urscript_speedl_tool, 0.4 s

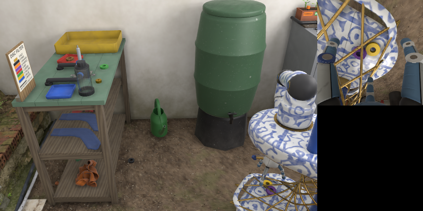R 568 1179 1137, 0 100 0, 67 0 74, 142, tips 0 -82 147, 71 41 147, -71 41 147. Base. Camera 1528, -2 53 85, 100 3 0

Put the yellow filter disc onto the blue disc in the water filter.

speedl(in_tool([0.000, -0.001, 0.000, 0.00, 0.00, 0.00]), a=5)
rq_move(11)
set_thumb([0.000, 0.000, 0.000])
set_index([-0.027, -0.015, 0.010])
set_middle([0.025, -0.015, 0.010])
set_base([0.000, 0.000, 0.000])
